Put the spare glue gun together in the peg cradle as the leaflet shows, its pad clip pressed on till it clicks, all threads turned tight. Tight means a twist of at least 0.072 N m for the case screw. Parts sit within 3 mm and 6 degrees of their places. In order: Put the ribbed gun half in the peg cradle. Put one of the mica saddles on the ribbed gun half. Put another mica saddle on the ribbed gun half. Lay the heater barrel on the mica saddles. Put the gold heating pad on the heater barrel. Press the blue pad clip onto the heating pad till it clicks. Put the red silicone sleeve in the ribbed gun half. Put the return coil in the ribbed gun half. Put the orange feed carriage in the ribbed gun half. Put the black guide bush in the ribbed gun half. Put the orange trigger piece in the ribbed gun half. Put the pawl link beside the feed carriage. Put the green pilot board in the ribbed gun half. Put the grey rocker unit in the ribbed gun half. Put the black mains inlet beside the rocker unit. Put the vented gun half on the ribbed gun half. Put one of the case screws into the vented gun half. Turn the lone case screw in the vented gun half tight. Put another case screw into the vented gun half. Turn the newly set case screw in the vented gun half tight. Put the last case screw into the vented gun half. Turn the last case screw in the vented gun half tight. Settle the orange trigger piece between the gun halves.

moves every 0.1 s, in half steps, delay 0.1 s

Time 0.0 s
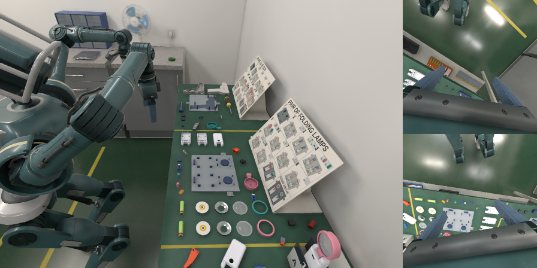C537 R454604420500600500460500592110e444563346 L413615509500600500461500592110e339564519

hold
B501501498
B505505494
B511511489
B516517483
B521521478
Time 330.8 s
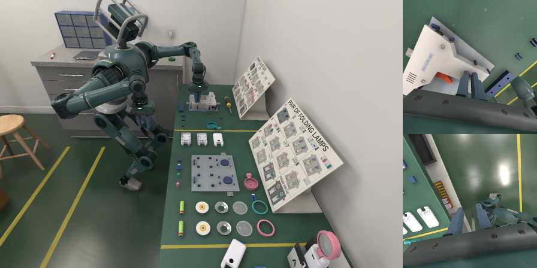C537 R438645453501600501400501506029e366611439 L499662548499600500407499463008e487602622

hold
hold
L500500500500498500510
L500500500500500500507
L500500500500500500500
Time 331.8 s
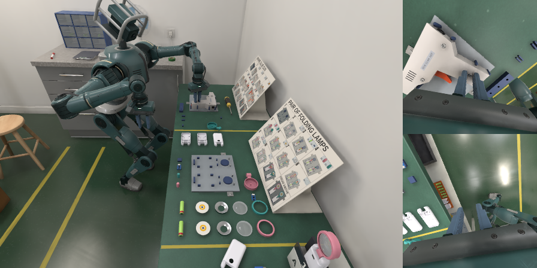C537 R438645453501600501400501506029e366612439 L499662548500600500415500447015e487601622

L500500500500396500500
L500500500500394500500
L500500500500396500500e498490496
L500500500500396500500
L500500500500394500500e497484497
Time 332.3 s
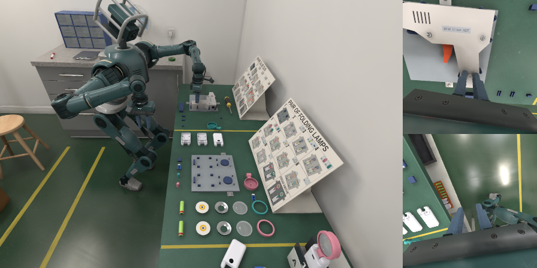C537 R438645453501600501400501506029e366611439 L499662548500600500496500400015e487599622

L500500500500394500500
L500500500500396500500
L500500500500396500500e497488497
L500500500500396500500
L498500499500394500500e495484496
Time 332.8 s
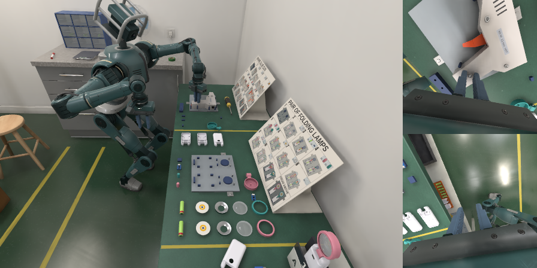C537 R438645453501600501400501506029e366611439 L500662548500600500581500441015e486596621

L498500499500396500500
L500500500500396500500e495484496
L500500500500396500500
L500500500500394500500e494482495
L500500500499394502500
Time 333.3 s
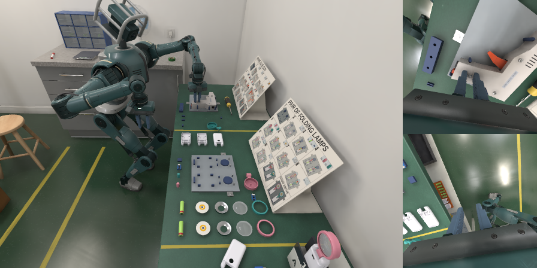C537 R438645453501600501400501506029e366611439 L499662548500600500594500535015e485592620

L502500501500396500500e494482495
L500500500500394500500
L500500500500396500500e492480494
L500500500500396500500
L500500500500396500500e492480491
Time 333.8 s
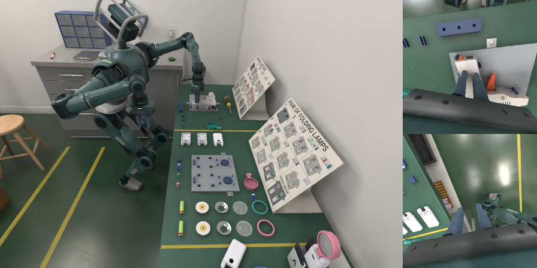C537 R438645453501600501400501506029e366611439 L499662548500600500523500597015e483587619

L500500500500394500500
L500500500500396500500e489478491
L500500500500396500500
L500500500500396500500
L500500500498404499500e489478488
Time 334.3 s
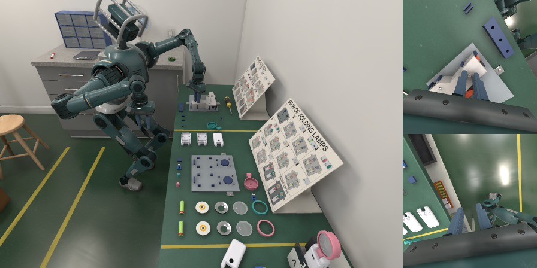C537 R438645453501600501400501506029e366612439 L499662548499600500432499573015e481581616

L500500500500440500500
L500500500500476500500
hold
L500500500500502500485
L500500500500502500500
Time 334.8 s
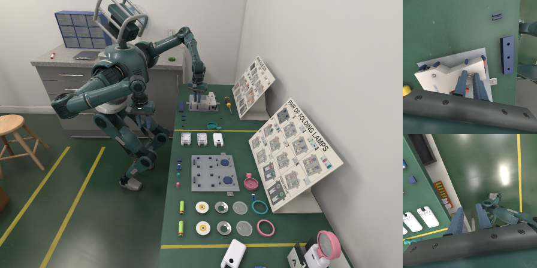C537 R438645453501600501400501506029e366611439 L499662548500600500410500543015e479578615

hold
hold
L500500500500508500500
L500500500500544500500
L500500500500582500500e510516510
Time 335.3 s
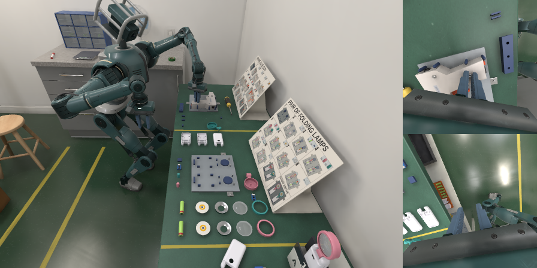C537 R438645453501600501400501506029e366611439 L499662548500600500413500549008e479579615

L500500500500600500500
L500500500500604500500
L500500500500604500500e509520508
L500500500500604500500
L500500500500604500500e508518506
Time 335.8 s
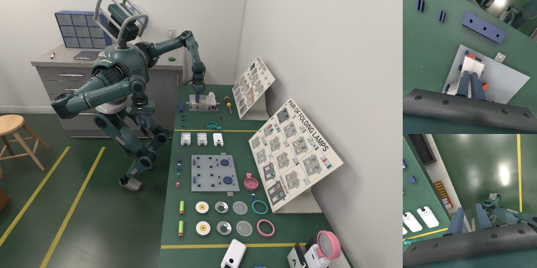C537 R438645453501600501400501506029e366611439 L499662548500600500488500599008e482584618

L500500500500604500500
L500500500500604500500
L500500500500606500500e506516505
L500500500500604500500
L500500500500604500500
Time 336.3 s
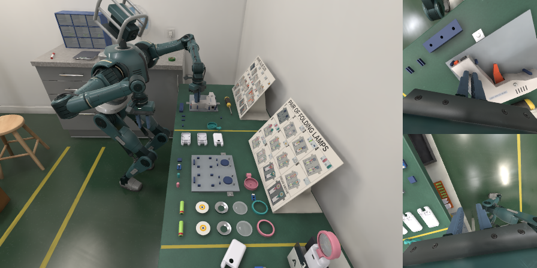C537 R438645453501600501400501506029e366611439 L499662548500600500576500565008e484589620

L500500500500604500500e505514504
L502500501500604500500
L502500501500606500500
L500500500500606500500e503512503
L500500500500606500500
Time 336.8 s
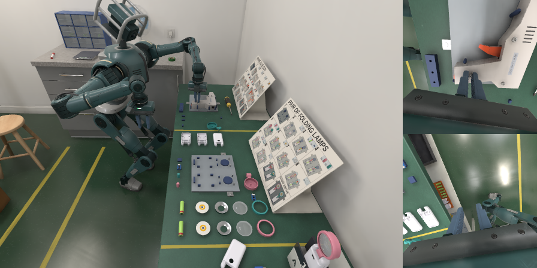C537 R438645453501600501400501506029e366611439 L499662548499600500596501473008e486594621

L500500500500604500500
L500500500500606500500e502510501
L500500500498606499500
L498500499498604499500
L500500500500604500500e502506501
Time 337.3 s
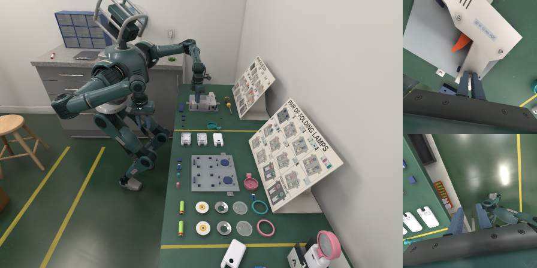C537 R438645453501600501400501506029e366612439 L499662548500600499531500405008e486597622

L500500500500606500500
L500500500500604500500
L500500500500606500500
L500500500500604500500e500504503
L502500501500606500500
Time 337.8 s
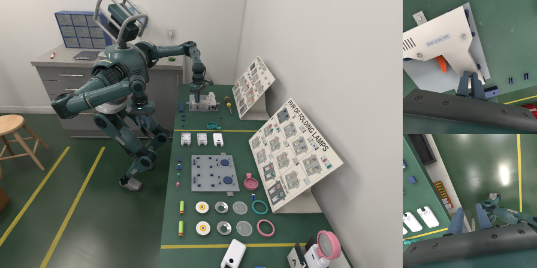C537 R438645453501600501400501506029e366611439 L499662548499600500438499421008e487601622

L502500501500600500500
L502500501500560500500
L502500501500522500500
hold
hold
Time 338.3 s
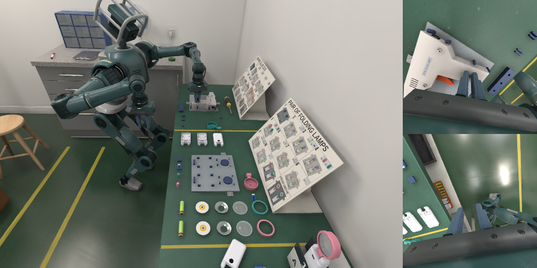C537 R438645453501600501400501506029e366611439 L499662548499600500405499468008e487602622

L502500501501498498510
L502500501501498498508
L498500499500500500500
hold
hold
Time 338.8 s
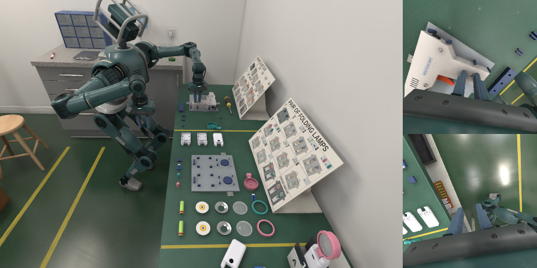C537 R438645453501600501400501506029e366611439 L500662548499600500406500467018e487602622

hold
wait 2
L500490503500498500500
L502480504500494500503
L502482510500476500500e498484509
L504490517500456500500e499486514
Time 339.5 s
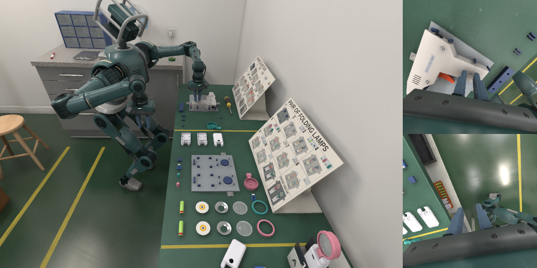C537 R438645453501600501400501506029e366611439 L500659549499600500407499463019e487601622

L510496526500434500500e498488524
L512500533500416500500e499492530
L512500536500408500500e498492534
L510500535500410500500e497492532
L510504532500418500500e497496529
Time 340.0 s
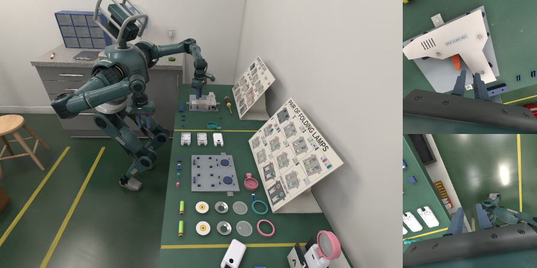C537 R438645453501600501400501506029e366611439 L502658557499600500453500412019e487598629

L508506528500432500500e497494523
L504506517500456500500e499500514
L502504507500478500500e499500507
hold
L502500501
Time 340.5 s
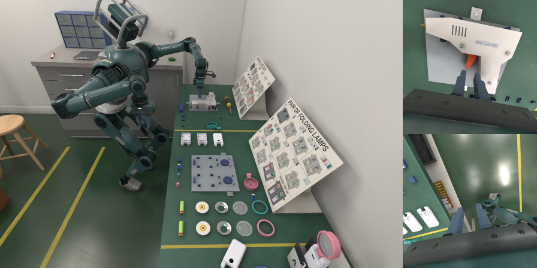C537 R438645453501600501400501506029e366611439 L504660561500600499496499400019e486597634

hold
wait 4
L500500503500504500500
L501500506500510500500
L501504508500514500500
L501510508501516498500
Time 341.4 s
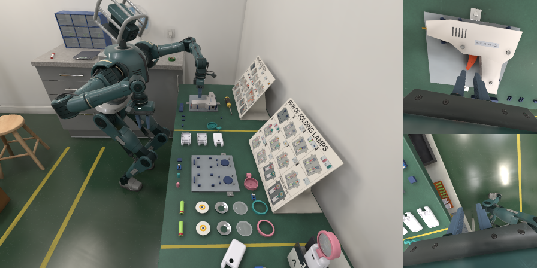C537 R438645453501600501400501506029e366611439 L504660562500600499491499400019e486597635

L499522504
L499532502502504501500
L500534500
L500532500
L500522500
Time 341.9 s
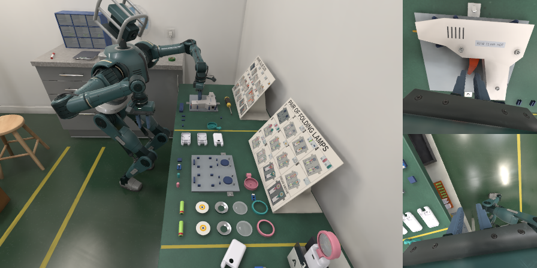C537 R438645453501600501400501506029e366611439 L504667563499600500485500401019e486601635

L500510500
hold
hold
L500500500498500499496
hold
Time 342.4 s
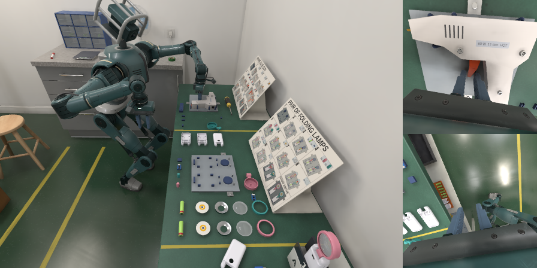C537 R438645453501600501400501506029e366611439 L504669563500600500485500401019e487602635

L500500500500500500496
hold
L500500500500500500497
hold
hold
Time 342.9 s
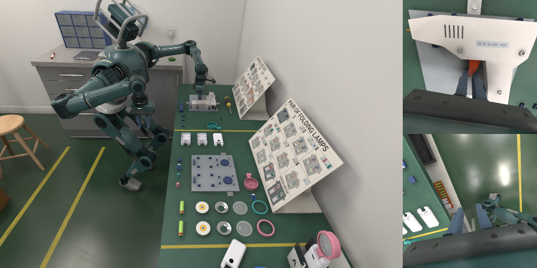C537 R438645453501600501400501506029e366611439 L504669563500600500485500401011e487602635

hold
L500498500500498503500
L501498498501496506500
L501498496499492507500
L499496494500488510500
L501496493501488511500
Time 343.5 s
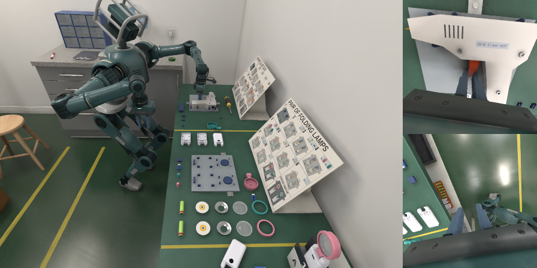C537 R438645453501600501400501506029e366611439 L504668563496600500488499401011e487603635

L501496493501488511500
L499496494500488510500
L501496496499492507500
L500498497502496504500
L498500499502498501500
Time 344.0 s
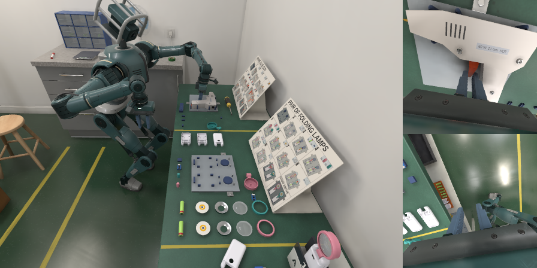C537 R438645453501600501400501506029e366611439 L504667561487599499498499400011e487604632

L498502499
L499504502499500502500
hold
hold
hold
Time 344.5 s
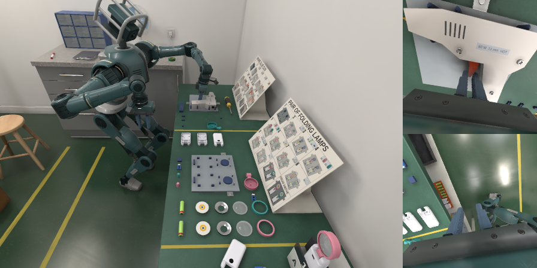C537 R438645453501600501400501506029e366611439 L504667561485599499499499400011e487604632

hold
hold
L499502502
hold
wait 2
L500500500500500500507
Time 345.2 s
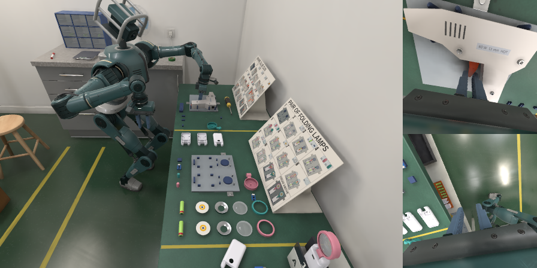C537 R438645453501600501400501506029e366611439 L504668561486599499499499400011e487605632

hold
hold
hold
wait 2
L500488500e498486499
L498476499
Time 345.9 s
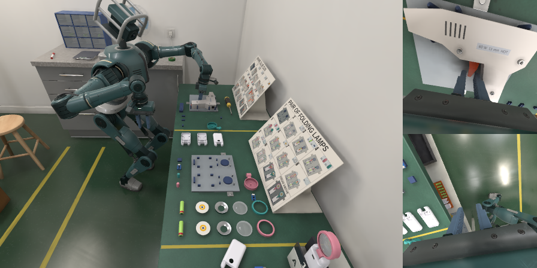C537 R438645453501600501400501506029e366611439 L504667561485599499499499400018e487605632

L498462499
L500458500500500497500
L500474503501502486500
L500492503500506474500
L500500503501504480500
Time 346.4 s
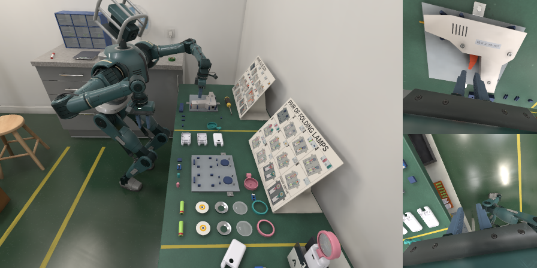C537 R438645453501600501400501506029e366611439 L503659561493600500498499400018e486599633

hold
L502502501
L502502501500500500500
hold
hold
hold
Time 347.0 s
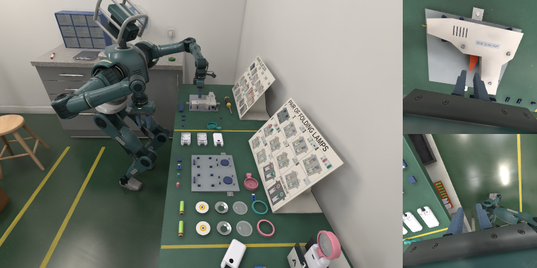C537 R438645453501600501400501506029e366611439 L504660562499600500496500400018e486598635

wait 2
L487476500500500500540
L472446503500500500540e491464508
L448418506500500500540
L428402508500500500534
L421404508
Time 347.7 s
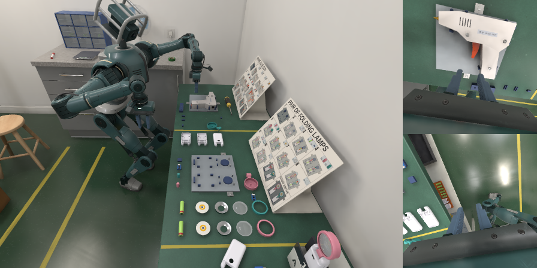C537 R438645453501600501400501506029e366611439 L495647563500600500496500400040e484592636

L426418509
L447446505e485464506
L469470503
L486488501
hold
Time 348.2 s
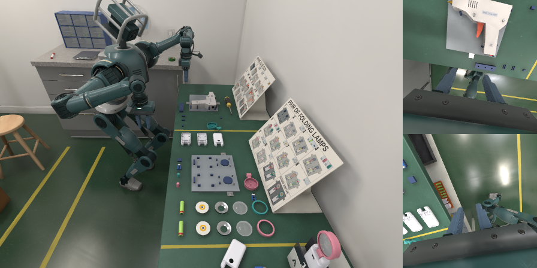C537 R438645453501600501400501506029e366611439 L481631564500600500496500400060e480581639

hold
hold
hold
hold
hold
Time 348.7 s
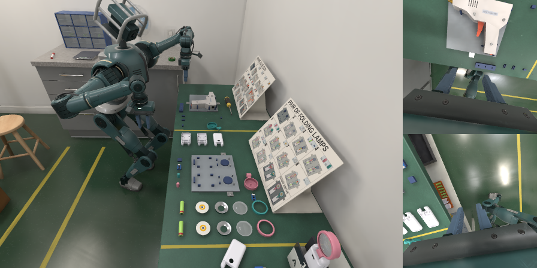C537 R438645453501600501400501506029e366611439 L481631564500600500496500400060e480581639

hold
hold
hold
hold
hold
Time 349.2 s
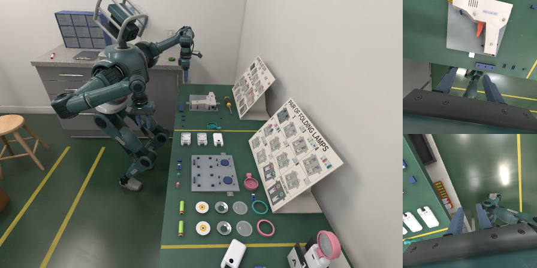C537 R438645453501600501400501506029e366611439 L481631564500600500496500400060e480581639

done
